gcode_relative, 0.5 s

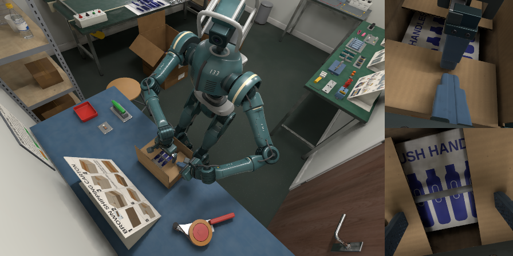R 465 109 111, 0 -1 -100, 8 -100 1, 110. L 453 202 115, 7 -76 -64, -100 -9 -1, 0. Base. Camera 748 452 1019, -46 -33 -82, -71 70 11

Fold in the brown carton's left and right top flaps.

T1 G91 G1 X0.0 Y0.0 Z0.0 A0.0 B0.0 C0.0 S110.0
T2 G91 G1 X10.4 Y40.5 Z31.3 A-3.6 B-1.1 C0.1 S44.0
